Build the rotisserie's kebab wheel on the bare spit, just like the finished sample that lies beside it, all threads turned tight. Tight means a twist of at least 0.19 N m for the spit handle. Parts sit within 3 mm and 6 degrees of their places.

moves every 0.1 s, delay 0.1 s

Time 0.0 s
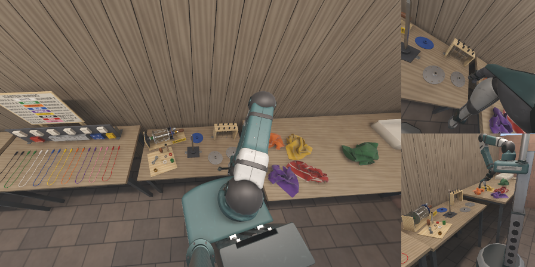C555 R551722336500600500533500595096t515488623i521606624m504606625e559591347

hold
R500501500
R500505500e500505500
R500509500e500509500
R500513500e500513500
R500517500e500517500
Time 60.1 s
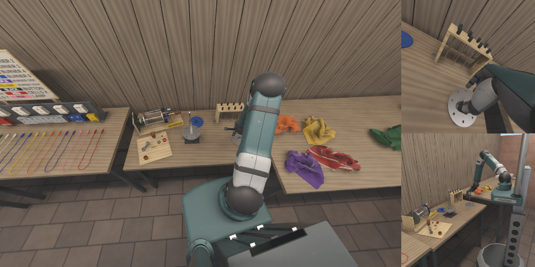C555 R564702393495600504535497594026t515519624i515575625m507543574e552566337

R549513496496501494500
R541510496497500495500
R531508497497500496500
R518504498
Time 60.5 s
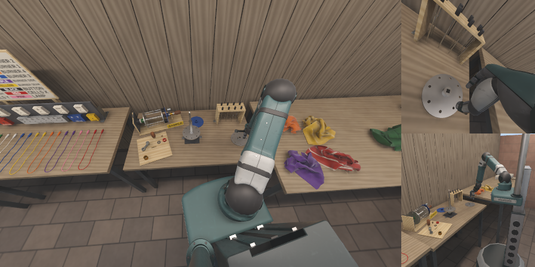C555 R584707392504600498536500593026t515519624i515575625m507543574e562572337

hold
hold
hold
R495508504500498499500
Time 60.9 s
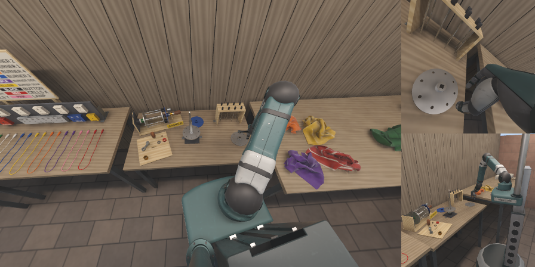C555 R589708391506600497536501593026t515519624i515575625m507543574e565573337

R489517509500496499500
R484523512500495499500
R482526514501495500500t500504500i500496500
R484525511501496500500
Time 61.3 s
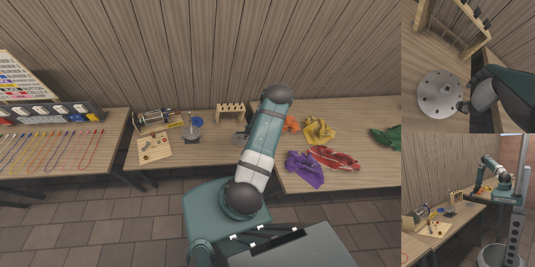C555 R585715394507600497531501595026t515519624i515575625m507543574e564579340

R488522507500497500500
R492517504t500503500i500497499
R495513502501499500500t500499500i500499500
R498507501t500499500
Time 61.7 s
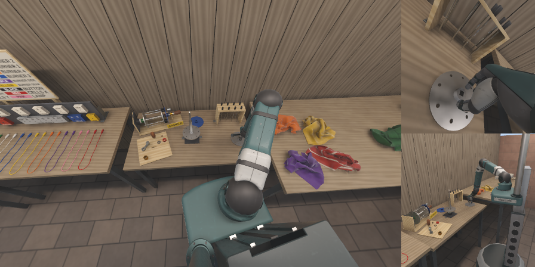C555 R579725398507600498527501596019t515523624i515571625m507543574e562588345

Rt500499500
hold
Rt500504500i500495500
hold
Rt500504500i500495500
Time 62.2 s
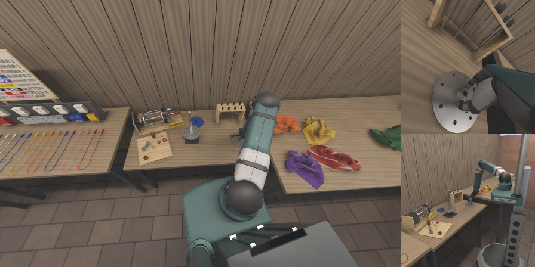C555 R579726398507600498527500596019t515523624i515570626m507543574e562590346

Rt500503501i500499500
Rt499500500i500497499
Rt500504499i501493498m500500499
Rt500508497i501489497m500500497
Rt501510498i501489498
Rt501510498i501490498m500500497
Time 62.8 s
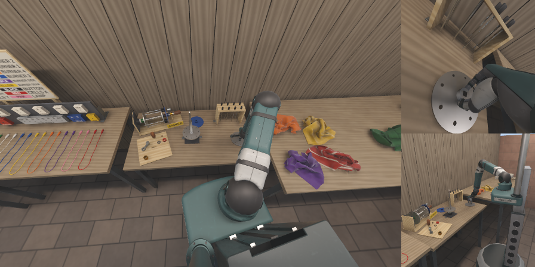C555 R579727398507600498527500596014t515526624i515566625m507543572e562590346

Rm500500497
Rm500500497
Rm500500497
hold
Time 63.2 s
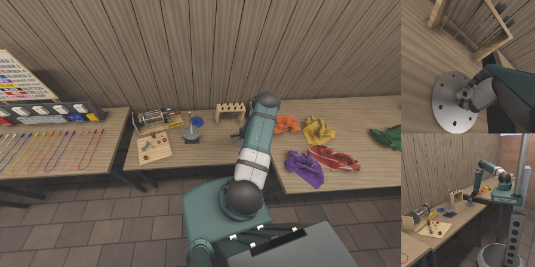C555 R579726398507600498527500596014t515526624i515566625m507543568e562590346

Rm500500497
R500499500501503502500
R501498499502507505500m500500497
R502498499503511507500
R502498499504514509500
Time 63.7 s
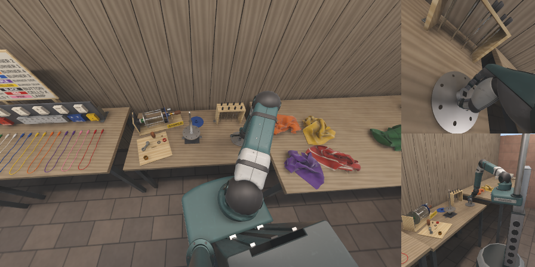C555 R579726398505600499530499595014t515526624i515566625m507543565e562589346

R502499499504515510500m500501499
R502500499505515510500
R502500498506515509500
R502500498507515509500
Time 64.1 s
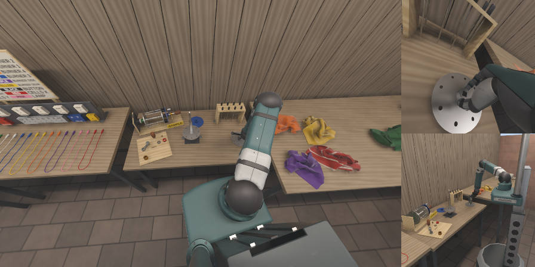C555 R579726398490599507552499586014t515526624i515566625m507544563e563590345

R501500498507515509500
R501500498508514509500
R501500498509514508500
R501500497510514508500
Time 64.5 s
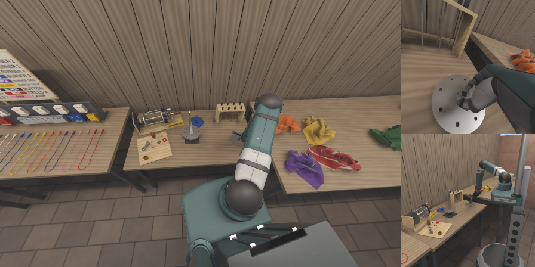C555 R579726398480596521570499572014t515526624i515566625m507544563e565591345

R500501497510513508500
R500501497511512508500
R501501498510511508500
R501501498508509506500
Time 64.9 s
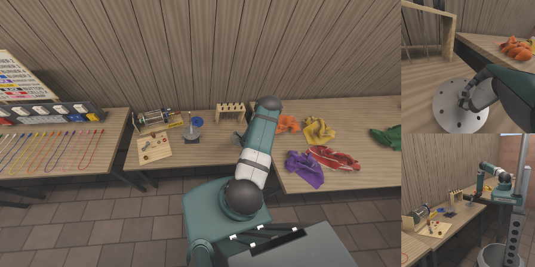C555 R579726398474588540583499556014t515526624i515566625m507544563e566595346

R500499499503502501500
R499498500496496497500
R500495502492492495500
R499489502491491494500
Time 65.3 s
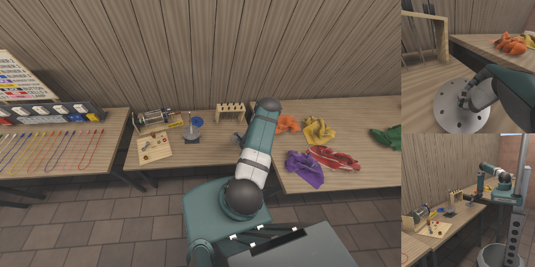C555 R579726397473585545585499552014t515526624i515566625m507544563e566596346

R494478501494493497500
R487468501498496499500
R477461501500495500500
R468458501500493500500
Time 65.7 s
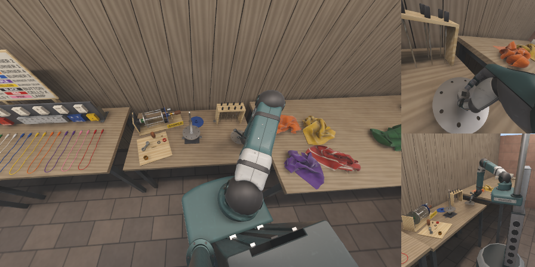C555 R577718398474590535579499561014t515526624i515566625m507544563e563585344

R465457502500493500500
R464457502500493500500
R463457502500492500500
R463457501499492501500
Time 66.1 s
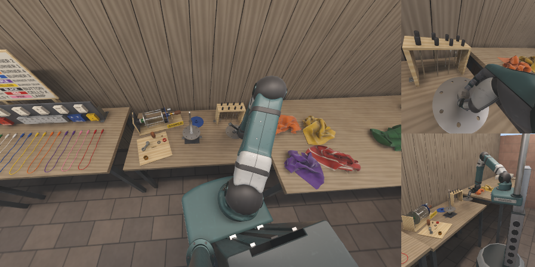C555 R563699398471590532573499569014t515526624i515566625m507544563e553568338

R463457501499493501500
R462457502500492501500
R462458502500492500500
R462458502500492500500
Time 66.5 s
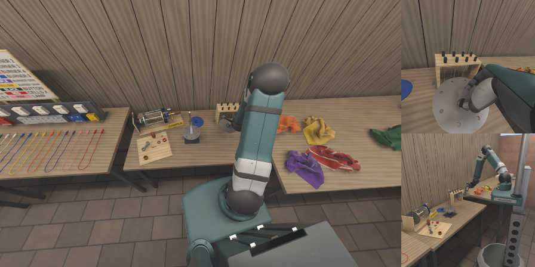C555 R547680398467590528564500577014t515526624i515566625m507544563e543553327

R460459502500491500500
R459459502500491500500
R458461502500491501500
R457462502500491501500
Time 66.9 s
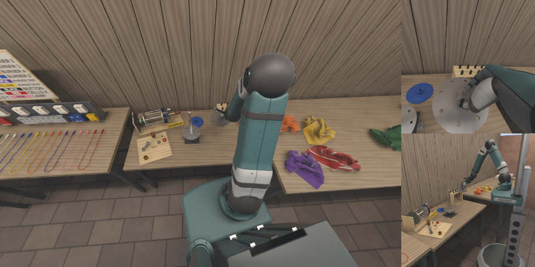C555 R531662399464590524554499584014t515526624i515566625m507544563e535542313

R455464502500491501500
R453467502500490500500
R450472502500489500500
R447479502500489501500
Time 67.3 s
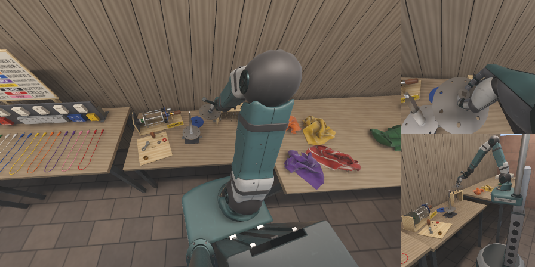C555 R512647399461590518541499591014t515526624i515566625m507544563e529537302

R446491503500489501500
R447501504500490501500
R455509503500492501500
R467512502500494500500
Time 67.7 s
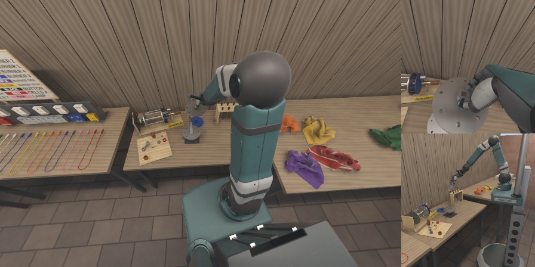C555 R490642400458590512526500596014t515526624i515566625m507544563e524537302

R482508501
R493503500500499501500
hold
hold
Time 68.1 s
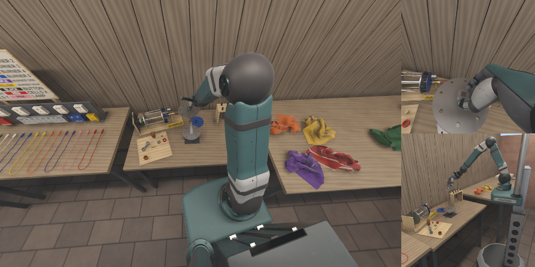C555 R481646401458590509521500598014t515526624i515566625m507544563e521539306

hold
hold
R501504502500498498500
R501510504500497496500
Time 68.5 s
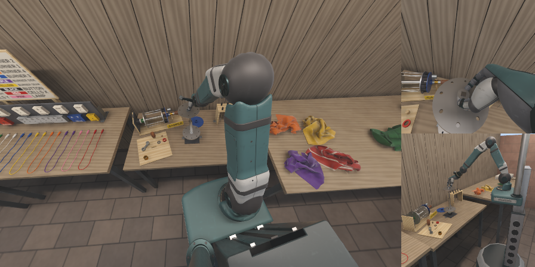C555 R481646401458590509520500598014t515526624i515566625m507544563e521539306

R501514503
R501514501500499499500
R501515499
R501517499
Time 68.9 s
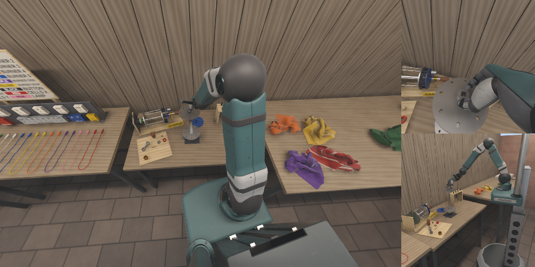C555 R482652402461592508517499598014t515526624i515566625m507544563e519542311

R501522500
R501527500
R501531500
R500532500
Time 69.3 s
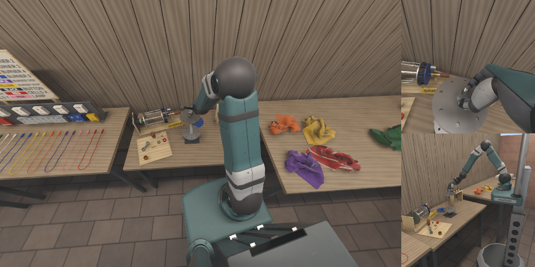C555 R482663402461592507517499598014t515526624i515566625m507544563e517546317

R500524500
R500515500
R500506500
R500502500
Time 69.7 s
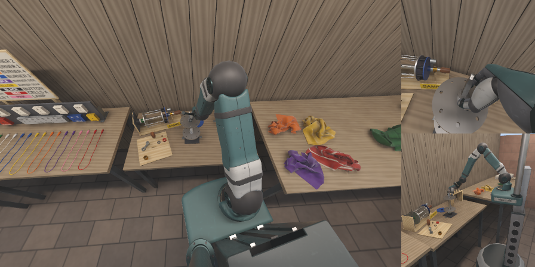C555 R482673402461592507517499598014t515526624i515566625m507544563e515551324

hold
hold
Rt501508498i501493498
Rt500503500i500498500
Rt500499500i500501500
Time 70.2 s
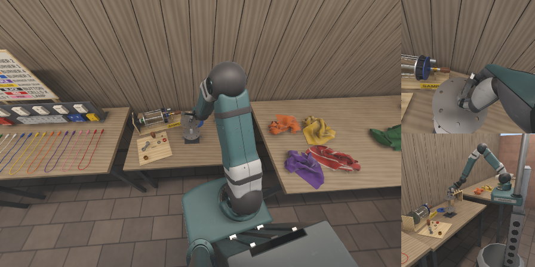C555 R482673402461592508518499598014t515526624i515566625m507544563e515552324

Rt500497500i500503500
Rt500495500i500505500
Rt501493500i501507500m500499505
Rt500497500i500505500m500499507
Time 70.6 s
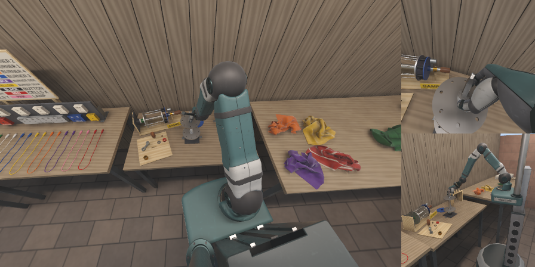C555 R482673402461592508518499598021t514522624i515571626m507544563e515552324

Rt500499500i500502500m500499507
Rm499500506
hold
hold
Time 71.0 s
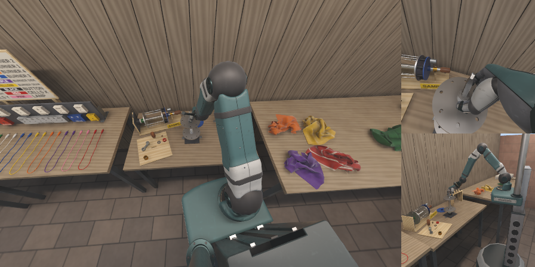C555 R482673402461592508518499598024t515520624i515574626m506543572e515552324

R508491499500502500500m500500501
R517483499500503500500t500505500i500494500
R528481503500504498500
R537485510500504496500t500505500i500494500m500501501
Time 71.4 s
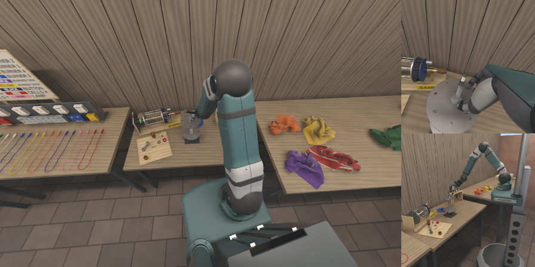C555 R486669401461592509520499598022t515521624i515573626m506543573e517549321

R543491518500504495500t500504500i500496500
R546495524500504494500t501505499i501493498m500501500
R546499527499503494500t500502500i500499500
R545501529499503494500
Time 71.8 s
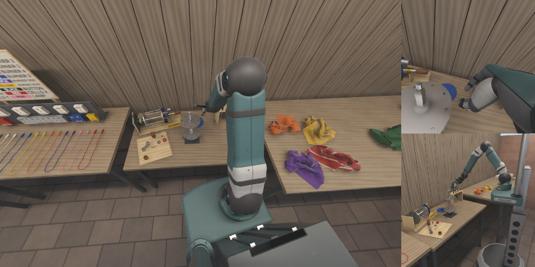C555 R506665410469594511526498596012t515528624i516564625m506544574e524547321

R545503530500502494500m500500501
R546504531500502494500
R546505531499502494500
R545507530499501494500
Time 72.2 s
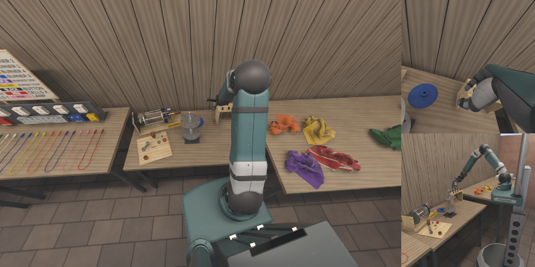C555 R525666423477597510529497596013t515527624i515567626m506544574e531552328

R544511529499500494500
R541516527499500495500
R532517521499500496500
R523516515500499497500
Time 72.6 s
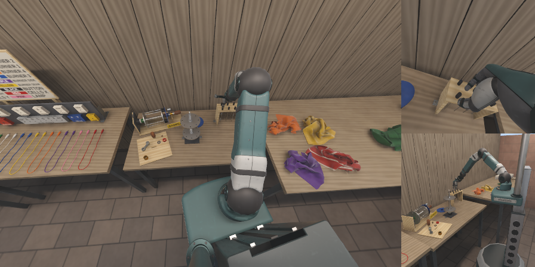C555 R543672435486599508529497596013t515527624i515567626m506544575e538562336

R513509507500499498500
hold
hold
R500500500
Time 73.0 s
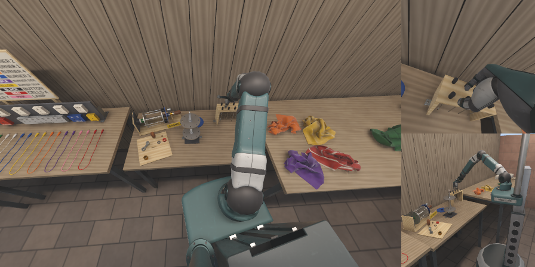C555 R547675438488599507528497596013t515527624i515567626m506544575e541567340

R499501501
R495506502
R491512504501499500500
R490517505501498500500
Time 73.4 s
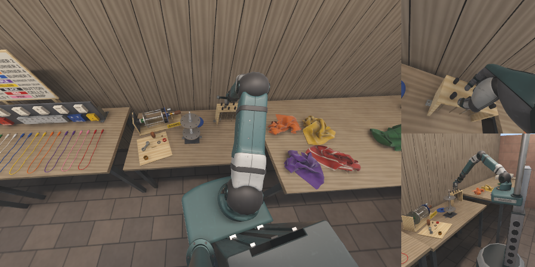C555 R546677439488599507528497596013t515527624i515567626m506544575e540568340

R491518504
R495516501
R498512500
R500506500
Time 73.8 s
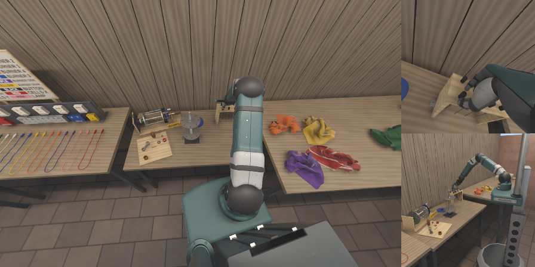C555 R543684440487599507527496596013t515527624i515567626m506544575e539573344

hold
R500500500
Rt500505500i500494500
hold
Rt500505500i500493500
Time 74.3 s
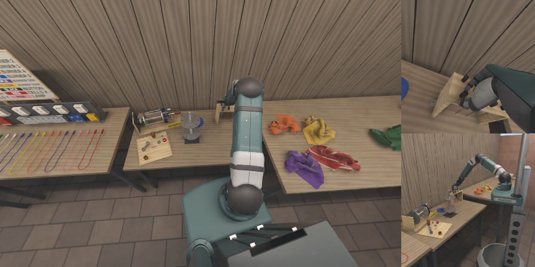C555 R543685440487599508527496596010t515529624i515564626m506544575e539574344

Rt500505500i501493500
Rt500504500i501493500
Rt500501500i501497499
Rt500505498i501493497m500500499
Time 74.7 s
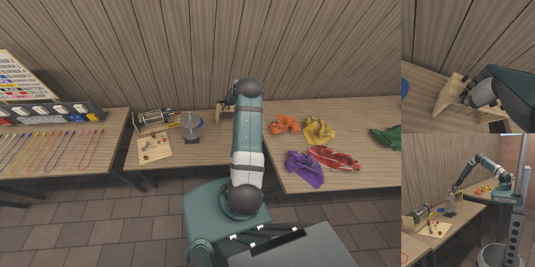C555 R543685440487599508527496596003t515533625i516558627m506544575e539574344

Rt501511496i502489495m500500497
Rt501514495i502487495
Rm500500497
Rm500500497
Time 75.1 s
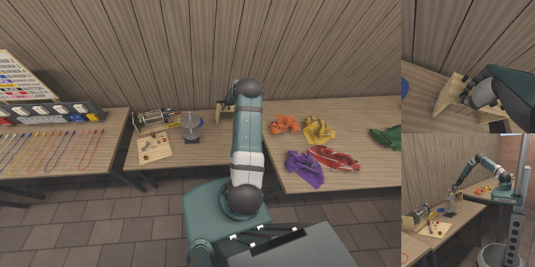C555 R543685440487599508527496596002t515534624i516557625m506544572e539574344

Rt502513496m500500497
Rm500500497
hold
Rm500500497
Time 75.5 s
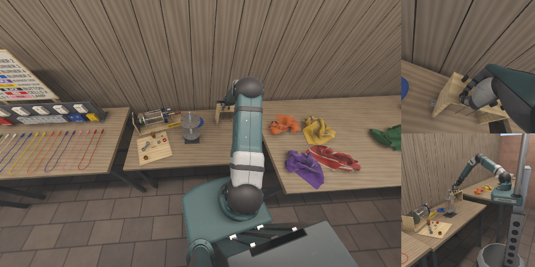C555 R543685440487599508527496596002t515534624i516557625m506544568e539574344

R500494500
R500484500m500500497
R500472500
R500460500m500500497
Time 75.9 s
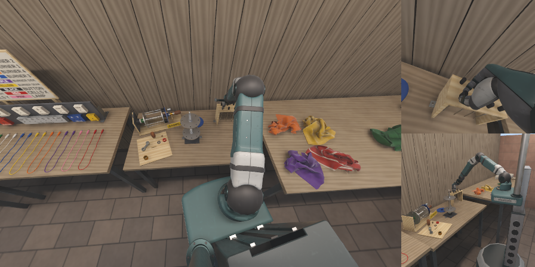C555 R543681440487599508527496596002t515534624i516557625m506544565e539572343

R500453499
R500450499
R500449500
R500448500
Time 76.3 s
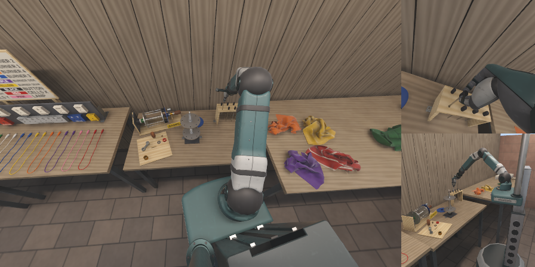C555 R543660440488599508527496596002t515534624i516557625m506544563e539561336

R495451498499499500500
R486456495499497500500
R473466490500495500500
R461478485500494500500
